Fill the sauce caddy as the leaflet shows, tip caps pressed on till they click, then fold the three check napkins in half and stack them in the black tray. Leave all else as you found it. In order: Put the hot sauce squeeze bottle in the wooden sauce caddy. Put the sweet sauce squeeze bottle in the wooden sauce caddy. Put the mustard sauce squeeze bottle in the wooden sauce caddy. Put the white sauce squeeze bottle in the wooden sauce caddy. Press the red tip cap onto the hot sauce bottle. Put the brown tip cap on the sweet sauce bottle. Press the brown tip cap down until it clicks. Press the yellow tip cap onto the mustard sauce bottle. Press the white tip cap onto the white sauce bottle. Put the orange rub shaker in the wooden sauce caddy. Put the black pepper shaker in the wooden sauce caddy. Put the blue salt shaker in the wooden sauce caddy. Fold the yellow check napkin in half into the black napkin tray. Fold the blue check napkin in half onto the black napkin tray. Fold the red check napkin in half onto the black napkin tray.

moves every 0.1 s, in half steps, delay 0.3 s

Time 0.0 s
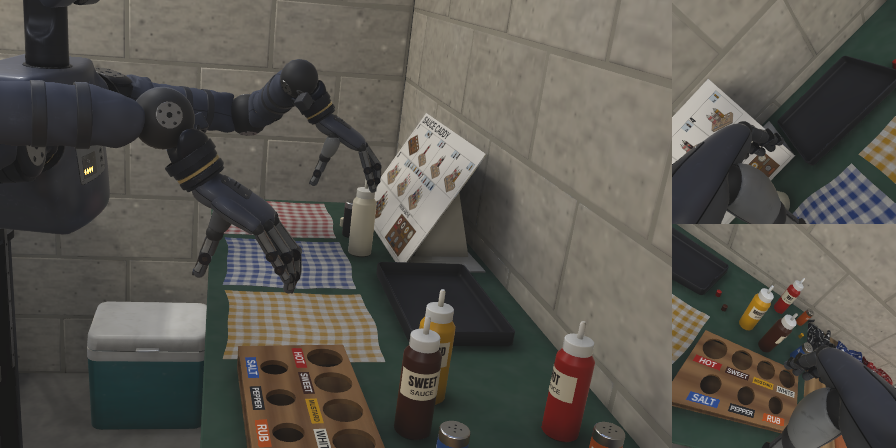C520 R483597474500600500600500495096t515488623i521606624m504606625r487607622l472604602e383547445 L518602608500600500400500505096t515512623i521394624m504394625r487393622l472396602e462586677

hold
R500496500 L500496500
R500484500e500484500 L500484500e500484500
R500470500e500468500 L500470500e500468500
R500456500e500458500 L500456500e500458500
R497448500e499456502 L499448502e501454498
R500450500e499456502 L500450500e501456498
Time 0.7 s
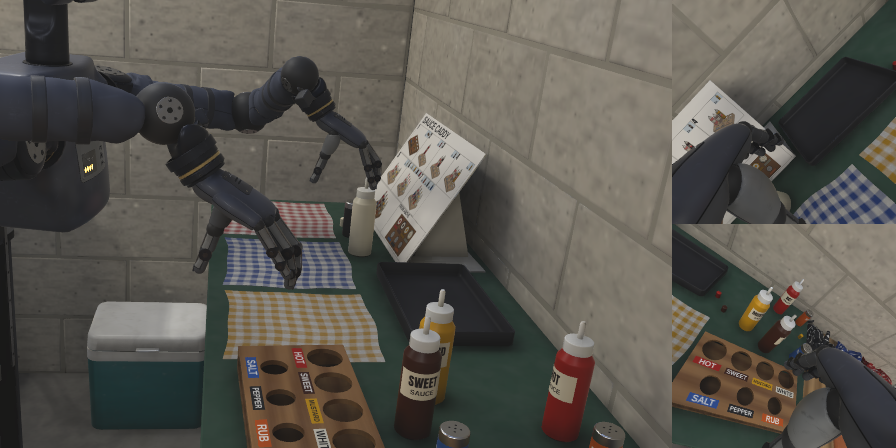C520 R483594473500600500600500495096t515488623i521606624m504606625r487607622l472604602e383546445 L518600608500600500400500505096t515512623i521394624m504394625r487393622l472396602e462585677

R500458500e500460500 L500458500e500460500
R500462500e500460500 L500462500e500460500
R499462502e500460500 L500462500e500460500
R499460502e500460500 L500458500e500460500
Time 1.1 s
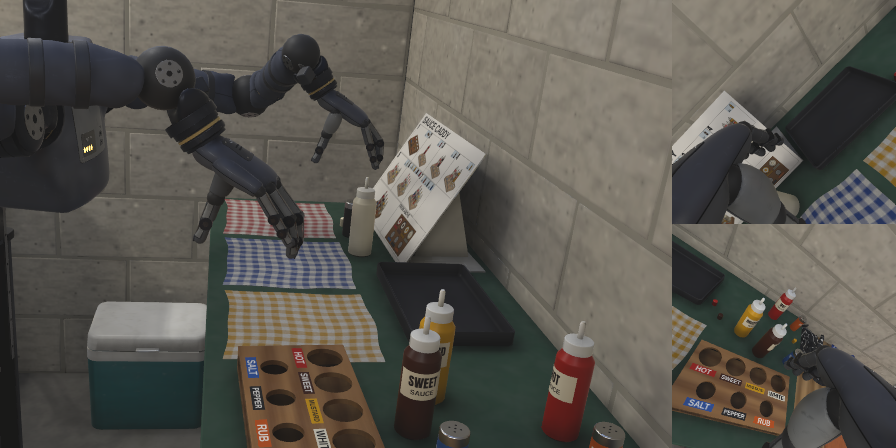C520 R483584473500600500600500495096t515488623i521606624m504606625r487607622l472604602e383537445 L518590608500600500400500505096t515512623i521394624m504394625r487393622l472396602e462576677

R500460500e500460500 L499460502e500462500
R500462500e500462500 L497462500e500462500
R500462500e500462500 L500464500e500462500
R500464500e501464498 L500464500e500462500
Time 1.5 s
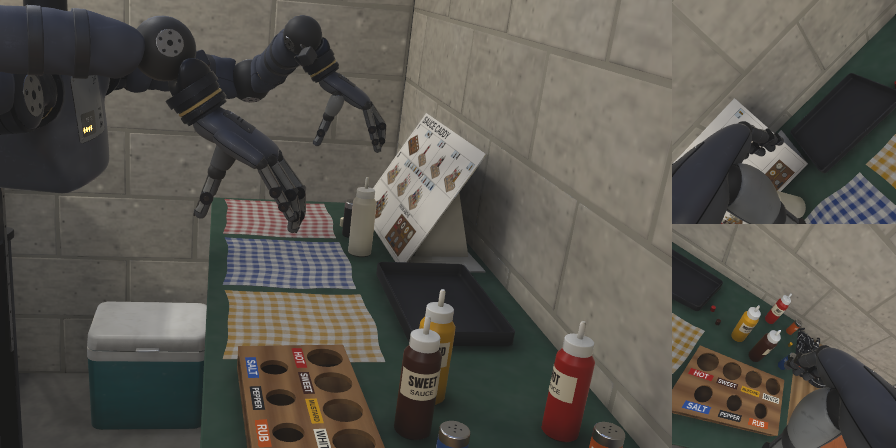C520 R483575474500600500600500495096t515488623i521606624m504606625r487607622l472604602e383528445 L518581608500600500400500505096t515512623i521394624m504394625r487393622l472396602e462567677

R500472500e501466498 L500472500e498466503
Re501480498
hold
hold
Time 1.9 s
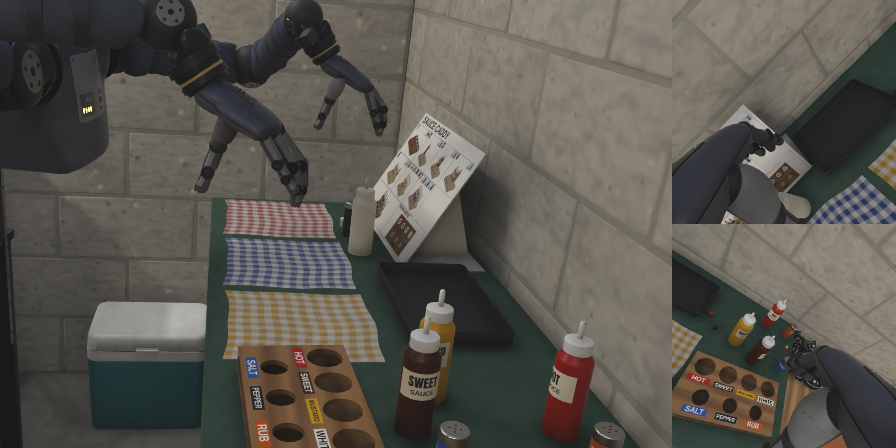C520 R483567473500600500600500495096t515488623i521606624m504606625r487607622l472604602e383520445 L517573608500600500400500505096t515512623i521394624m504394625r487393622l472396602e462559677

hold
hold
hold
B500500496
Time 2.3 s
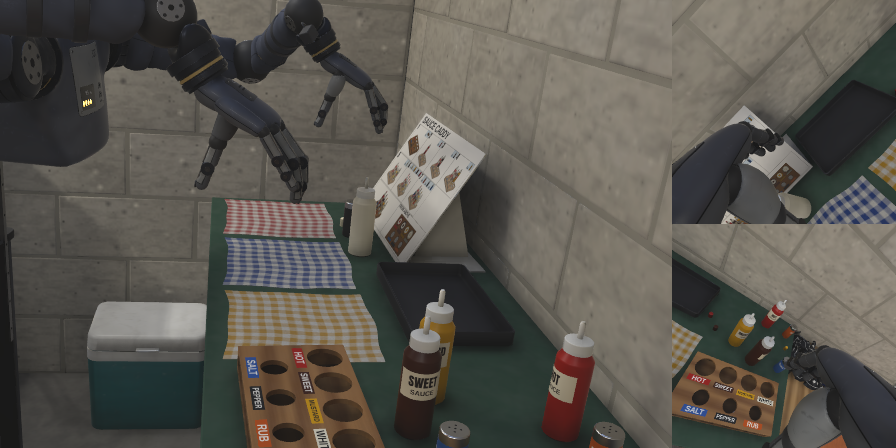C520 R483567474500600500600500495096t515488623i521606624m504606625r487607622l472604602e383517445 L518573608500600500400500505096t515512623i521394624m504394625r487393622l472396602e462556677

B500500488
B500500477
L500498497 B500500467
R498500496 B500500458
L498498496 B500500450
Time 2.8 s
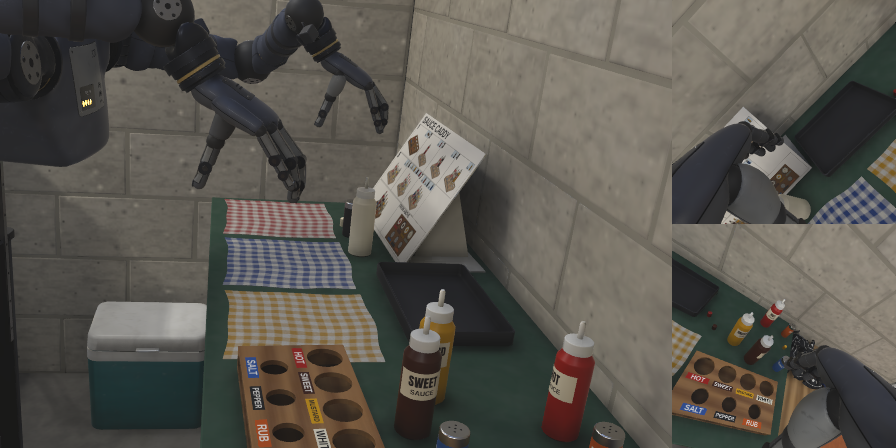C520 R481567472500600500600500494096t515488623i521606624m504606625r487607622l472604602e381517445 L518573606500600500400500506096t515512623i521394624m504394625r487393622l472396602e463556676

R497498498 B500500442
B500500436
R497500500 L498500499 B500500430
B500500425
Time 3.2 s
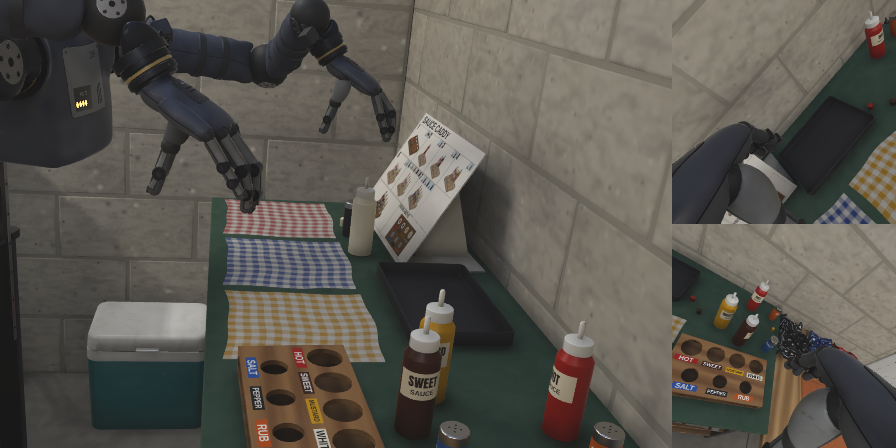C520 R468567460500600500598500482096t515488623i521606624m504606625r487607622l472604602e365517445 L520572589500600500402500518096t515512623i521394624m504394625r487393622l472396602e474556664

B500500422
L498498499 B500500420
B500500418
B500500417
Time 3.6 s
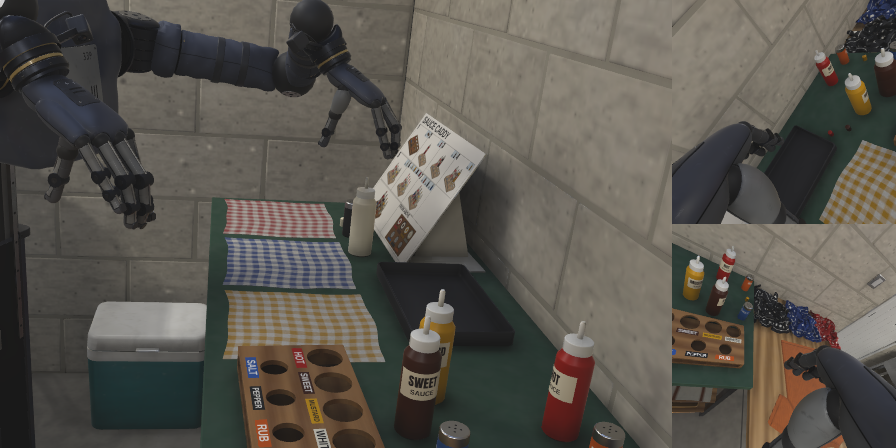C520 R441567443500600500593500462096t515488623i521606624m504606625r487607622l472604602e337518449 L519573558500600500407500538096t515512623i521394624m504394625r487393622l472396602e489556641

L500500500 B500500419
B500500421
B500500425
B500500429
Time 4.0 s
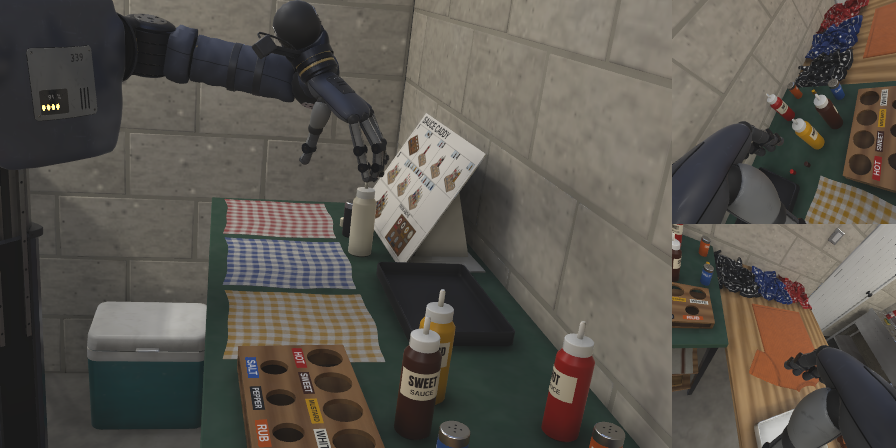C520 R405567430500600500581500441096t515488623i521606624m504606625r487607622l472604602e307518461 L509572523500600500419500559096t515512623i521394624m504394625r487393622l472396602e501556611

B500500435
B500500442
B500500450
L503500502 B500500458
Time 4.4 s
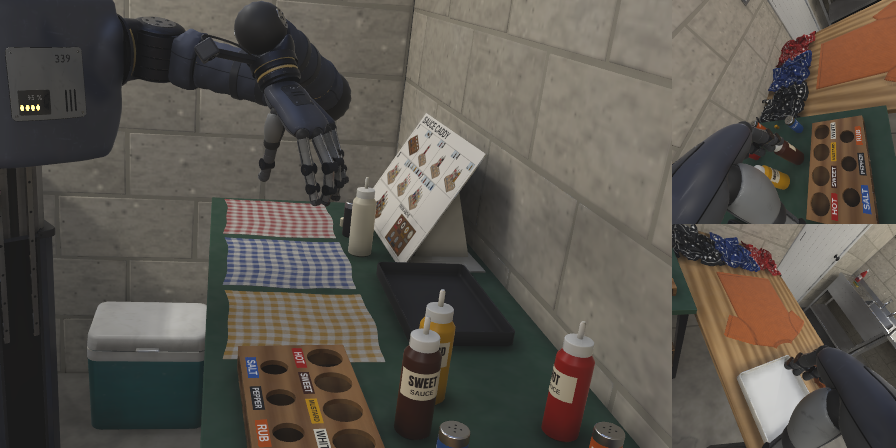C520 R371567426500600500565500424096t515488623i521606624m504606625r487607622l472604602e281518479 L492573493500600500435500576096t515512623i521394624m504394625r487393622l472396602e505556581

B500500467
R503498500 L503500502 B500500476
R504498501 B500500486
R504500501 L503500502 B502500495
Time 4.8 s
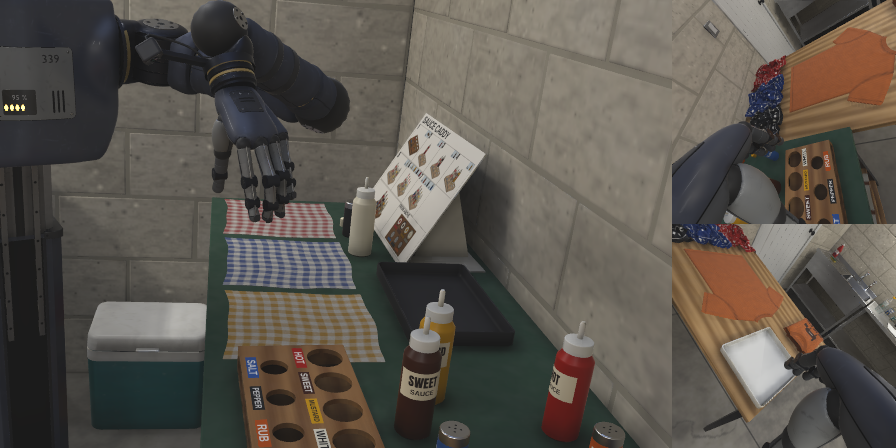C520 R347567428500600500553500415096t515488623i521606624m504606625r487607622l472604602e267518494 L477573475500600500447500585096t515512623i521394624m504394625r487393622l472396602e503556560

B511500500
B526500501
B541500500
B551500500
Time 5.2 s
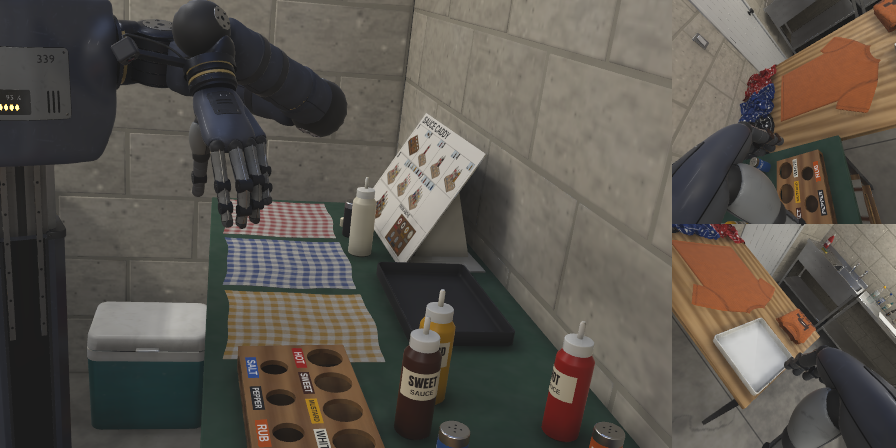C520 R340567429500600500548500413096t515488623i521606624m504606625r487607622l472604602e263517499 L472572471500600500452500588096t515512623i521394624m504394625r487393622l472396602e502556554

B556500500
L502502497 B554500500
B545500500
B532500500
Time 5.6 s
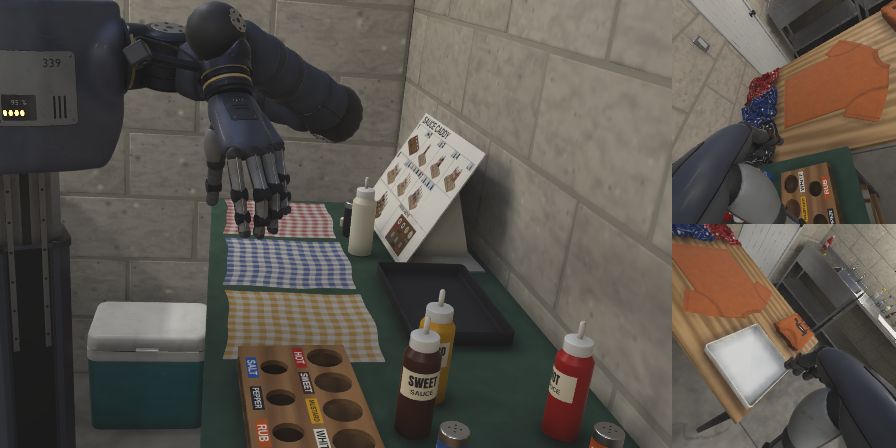C520 R347567416500600500549500413096t515488623i521606624m504606625r487607622l472604602e271517485 L480572458500600500452500587096t515512623i521394624m504394625r487393622l472396602e510556541

B516500500
B504500502
B499500508
B499500516
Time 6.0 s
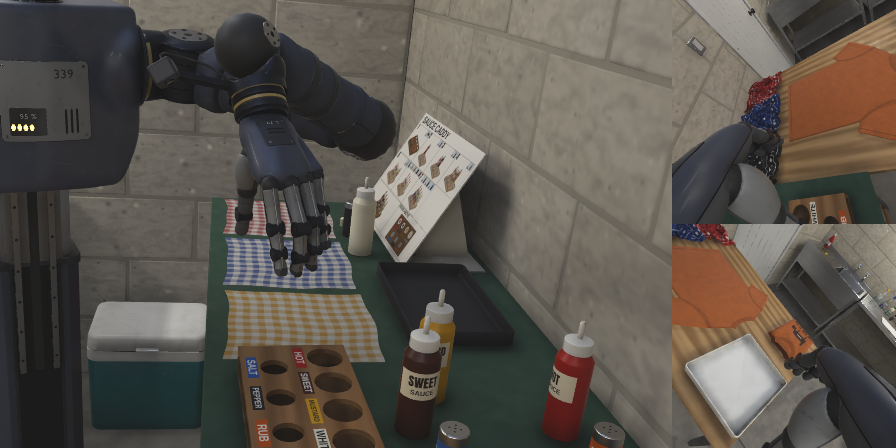C520 R358567398500600501549501413096t515488623i521606624m504606625r487607622l472604602e280517468 L491573439500600501452499588096t515512623i521394624m504394625r487393622l472396602e519556524

B500500524
R507502495 B500500531
B500500538
R502498501 L502500504 B500500545
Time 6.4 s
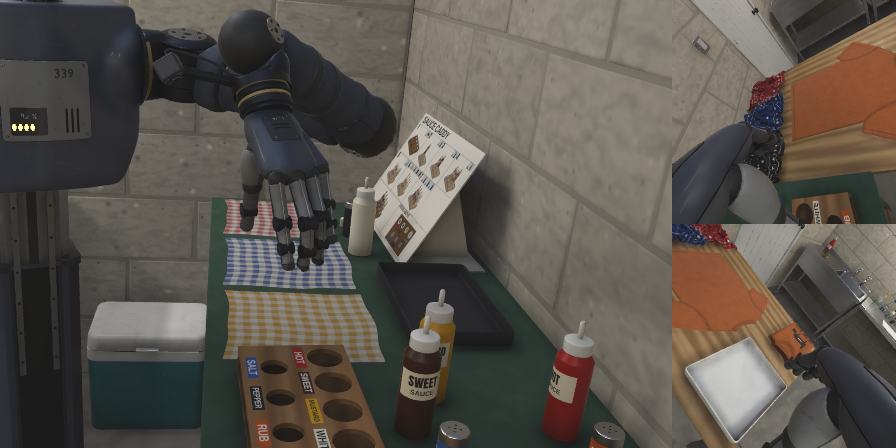C520 R360567398500600500550500414096t515488623i521606624m504606625r487607622l472604602e282517465 L492572442500600500450500586096t515512623i521394624m504394625r487393622l472396602e520556526

B500500552
R502498504 B500500557
B500500562
B500500567
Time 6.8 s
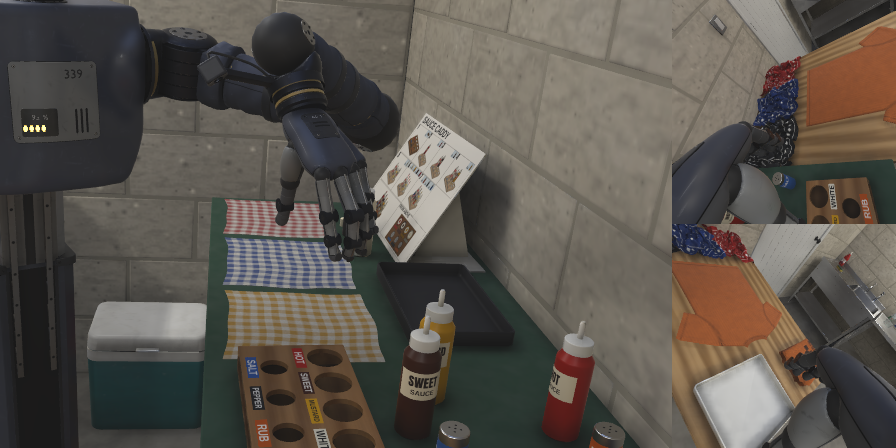C520 R378567394500600500560500420096t515488623i521606624m504606625r487607622l472604602e292517454 L504573453500600500441500580096t515512623i521394624m504394625r487393622l472396602e522556540

R501500498 L502500501 B500500572
B500500576
R500498503 B500500579
B500500582
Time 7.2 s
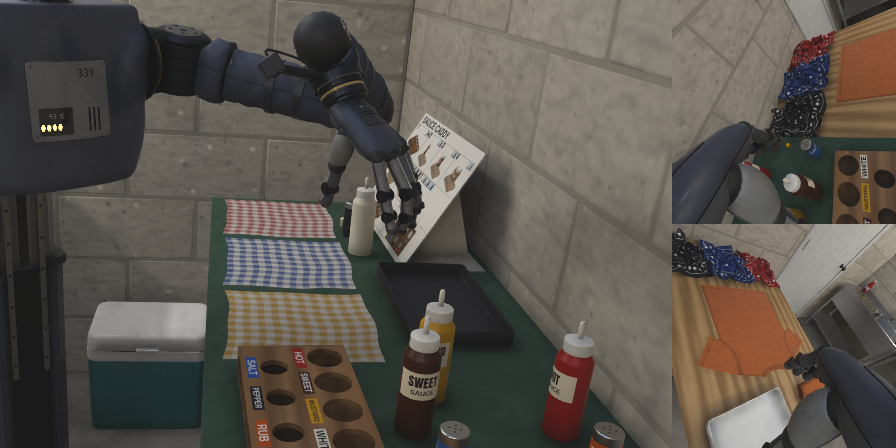C520 R406567395500600500573500432096t515488623i521606624m504606625r487607622l472604602e312517437 L519573476500600500427500568096t515512623i521394624m504394625r487393622l472396602e521556565

B500500583
B500500584
B500500585
B500500585
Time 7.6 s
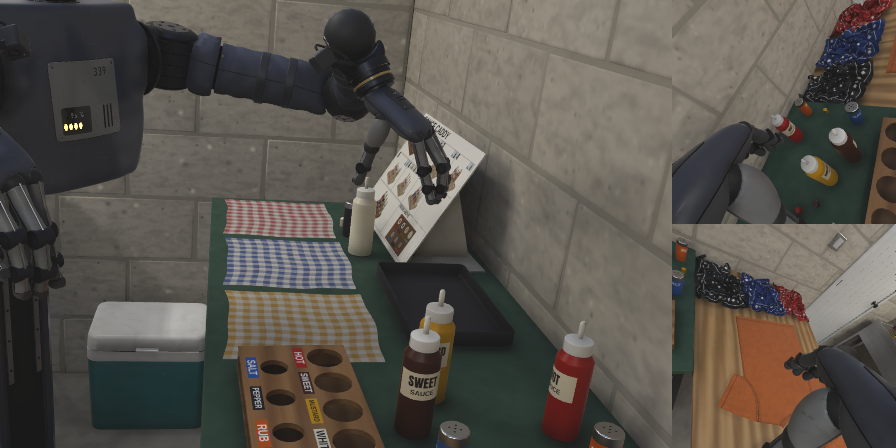C520 R441567404500600500587500451096t515488623i521606624m504606625r487607622l472604602e340517422 L532572509500600500413500549096t515512623i521394624m504394625r487393622l472396602e514556595

B500500584
B500500582
B500500580
B500500577
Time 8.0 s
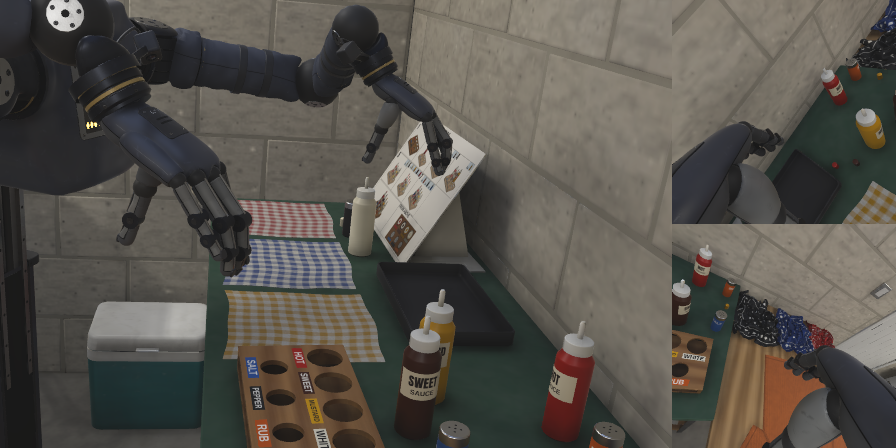C520 R476567421500600500597500474096t515488623i521606624m504606625r487607622l472604602e373517414 L538573546500600500403500526096t515512623i521394624m504394625r487393622l472396602e498556625

B500500574
B500500569
B500500564
B500500559
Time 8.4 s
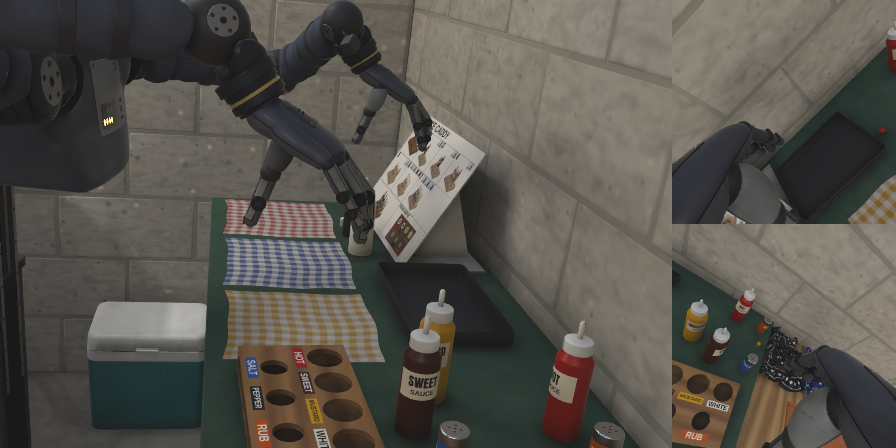C520 R504567446500600500600500498096t515488623i521606624m504606625r487607622l472604602e405517414 L534573581500600500400500502096t515512623i521394624m504394625r487393622l472396602e476556649

B500500553
R498500499 L501500498 B500500547
B500500540
R500500497 B500500533
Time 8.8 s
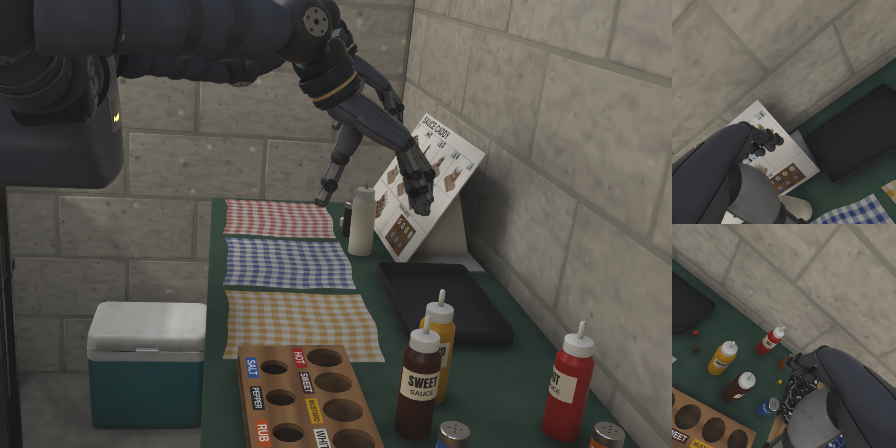C520 R522567470500600500598500518096t515488623i521606624m504606625r487607622l472604602e431517419 L525573609500600500402500482096t515512623i521394624m504394625r487393622l472396602e455556664

R500500497 L500498497 B500500525
B500500518
B500500511
R498500496 L501500498
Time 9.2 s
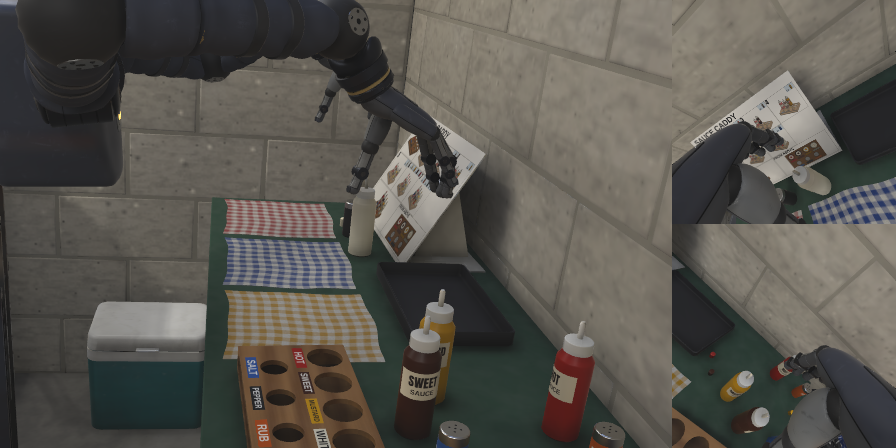C520 R530567487500600500595500530096t515488623i521606624m504606625r487607622l472604602e447517426 L516573625500600500404500470096t515512623i521394624m504394625r487393622l472396602e440556671

L501500498
hold
hold
hold
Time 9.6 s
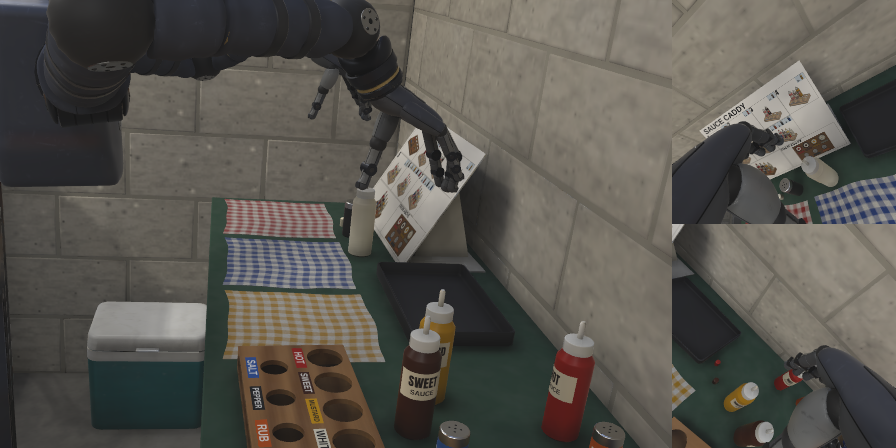C520 R532567492500600500594500533096t515488623i521606624m504606625r487607622l472604602e451517428 L513572630500600500406500467096t515512623i521394624m504394625r487393622l472396602e436556673

hold
hold
Ri501500500r500487501l500497502
Ri502500500m501500500r500460494l502476507
Ri502500500m502500500r502440468l506444494
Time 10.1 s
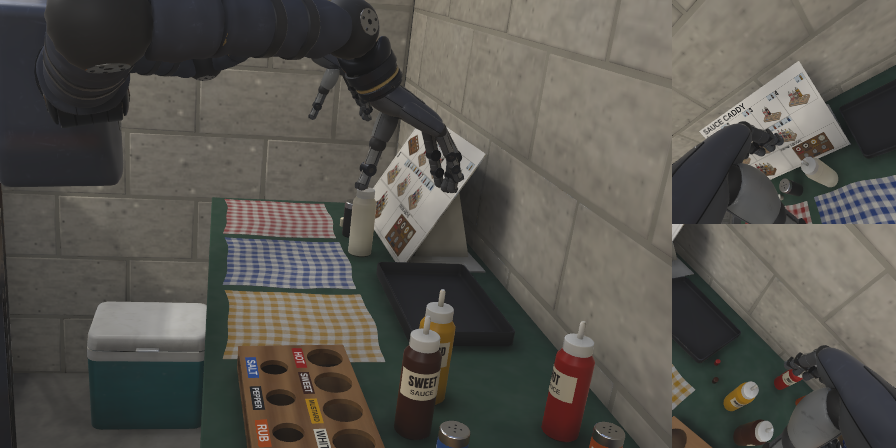C520 R532567492500600500594500533096t515488623i521606624m504606625r487607622l472604602e451517427 L514572630500600500406500467096t515512623i521394624m504394625r487393622l472396602e436556673

Rm502500500r503451451l507440465
Rr503477455l504464454
Rl501493468
Rr500500492l500501486
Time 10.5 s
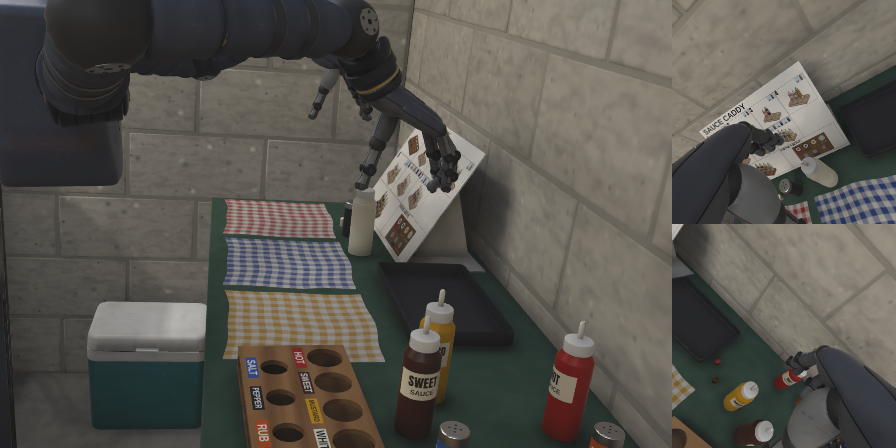C520 R532567491500600500594500533096t515488623i523605624m505606625r487562612l474574609e451517427 L514572629500600500406500467096t515512623i521394624m504394625r487393622l472396602e436556672

Rr500501497l501501495
R501500498
R506500489501504498500r500500499
R516500477504508498500e497522490
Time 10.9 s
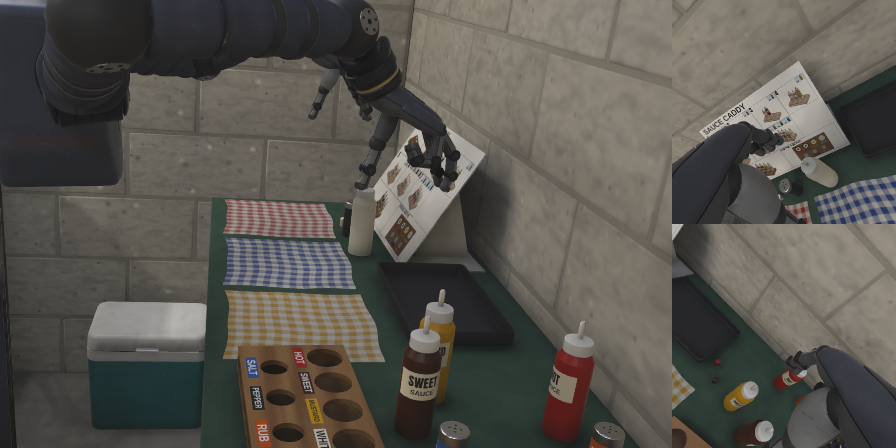C520 R532567491500600500594500533096t515488623i523606624m506606625r490540568l478539563e451517427 L514572629500600500406500467096t515512623i521394624m504394625r487393622l472396602e436556672

R524502463505512497500e497536488
R533508452505514497500e498544486
R541512445508518496500e501556486
R546520442508520496500e511570489
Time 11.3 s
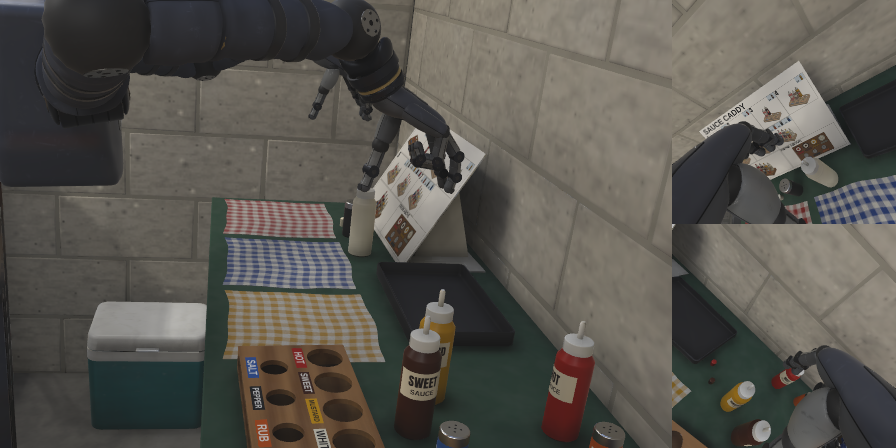C520 R534567489501600501595499531096t515488623i523606624m506606625r490540566l479539560e450519427 L513572630500600500406500467096t515512623i521394624m504394625r487393622l472396602e436556673

R549530444507520498500e516576492
R553538452507520501500e528576499
R554546467506518502500e538576510
R556548483502514504500e548574517
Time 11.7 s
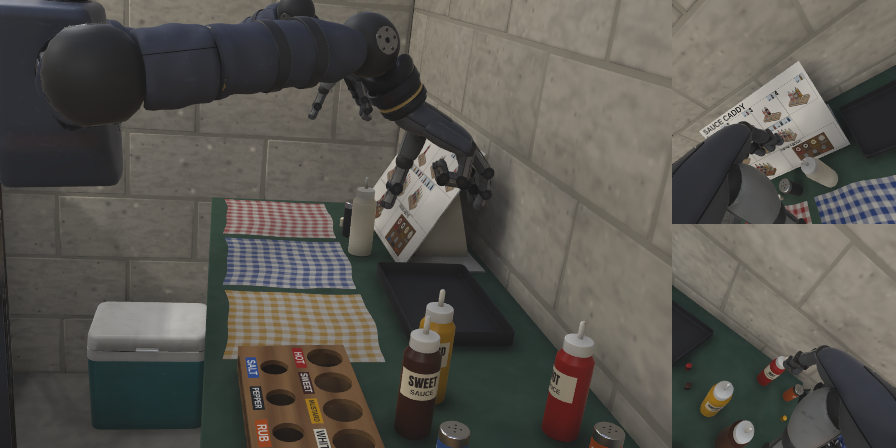C520 R542569478504600507598495518096t515488623i523606624m506606625r490540566l479539560e451532424 L514572629500600500406500467096t515512623i521394624m504394625r487393622l472396602e436556673

R558548497499512504500e555568528
R560540514498508503500e563550537
R557534527495506503500e562540541
R553524537493504502500e564526545
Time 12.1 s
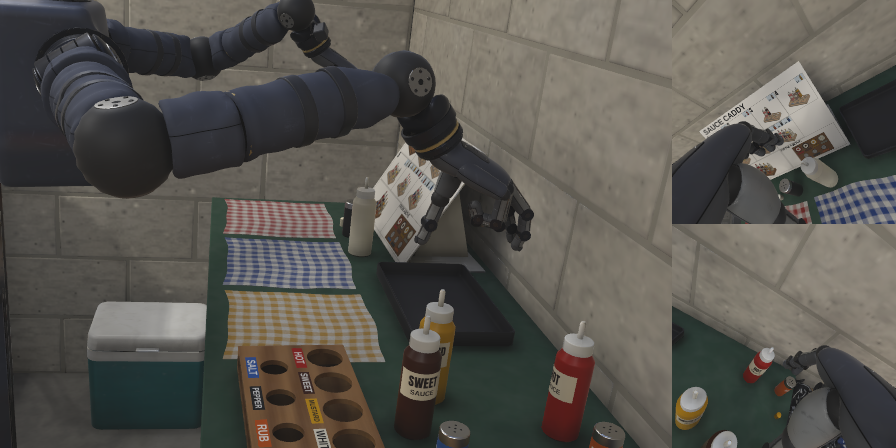C520 R554579471503599511600497505096t515488623i523606624m506606625r490540566l479539560e459548426 L514572629500600500406500467096t515512623i521394624m504394625r487393622l472396602e436556673

R549516538490502503500e558518546
R543504536490500500500e551510542
R534498534490500500500e541506538
R525496527493500499500e533496529
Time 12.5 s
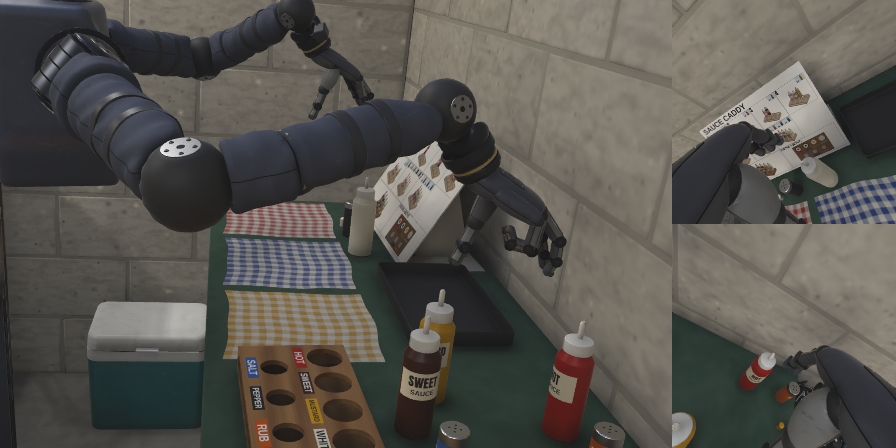C520 R566586476500600508600500501096t515488623i523606624m506606625r490540566l479539560e472557434 L514572629500600500406500467096t515512623i521394624m504394625r487393622l472396602e436556673

R518496519496500499500
R510496510
R502498504498500499500
hold
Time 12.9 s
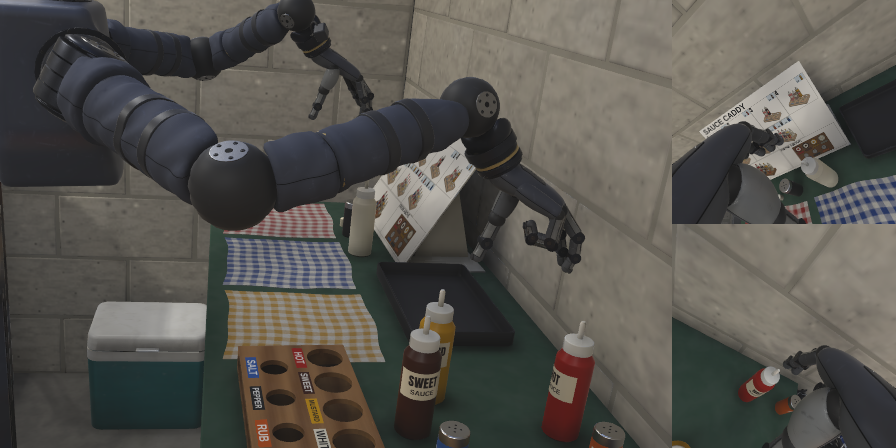C520 R574587482499600501600501501096t515488623i523606624m506606625r490540566l479539560e482558443 L514573630500600500406500467096t515512623i521394624m504394625r487393622l472396602e436556673

hold
hold
R510506497t500505501i500491501m500494500
R521512496t500512501i500485501m500488500
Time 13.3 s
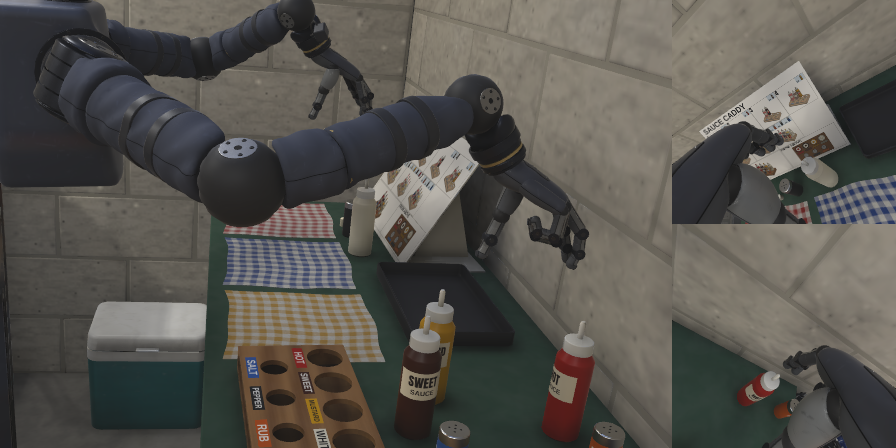C520 R575586484500600500600500500096t515488623i523606624m506606625r490540566l479539560e483558444 L514572629500600500406500467096t515512623i521394624m504394625r487393622l472396602e436556672

R533518493t500512501i501487500m500488500
R543522491t500513500i501490500m500488500
R550528491t500505500i500495500m500495500
R553528491t500506500m500495500
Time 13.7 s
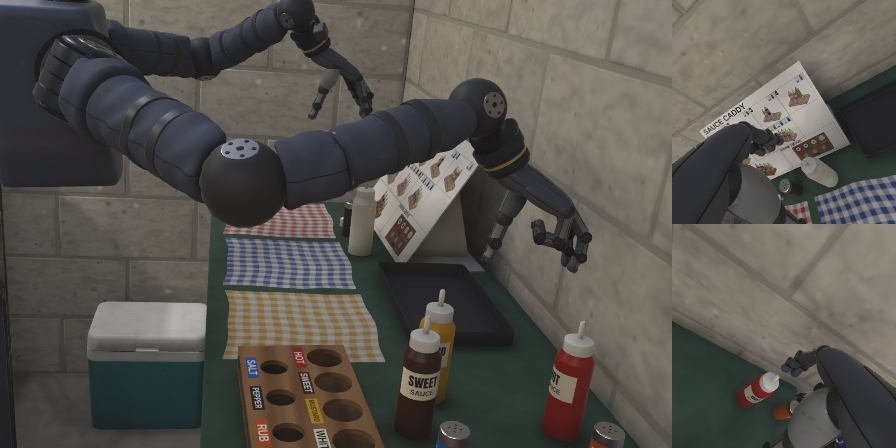C520 R577588483500600500600500500089t515494624i523596626m506600625r490540566l479539560e484558445 L513572629500600500406500467096t515512623i521394624m504394625r487393622l472396602e436556673

R553530491t500504500i500498500m500498500l500500499
R547532492t500513500i500494500m500494500r500500498l500500498
R537538491t500503500i500498500m500498500r500500499l500500499
R528544494t500498500i500502500r500500501
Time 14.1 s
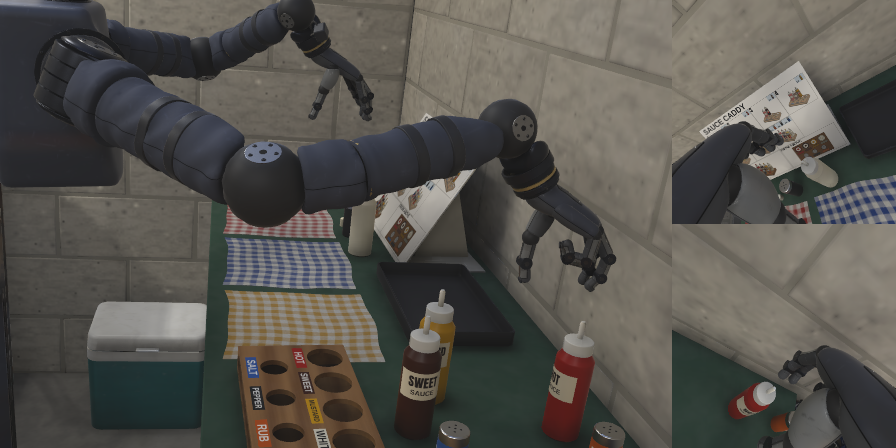C520 R588593481500600500600500501068t515505624i524587625m506590625r490540566l479539560e490560452 L514572629500600500406500467096t515512623i521394624m504394625r487393622l472396602e436556673

R518550496r500500501l500500501
R510554497
R503554500
R500548500t500499500
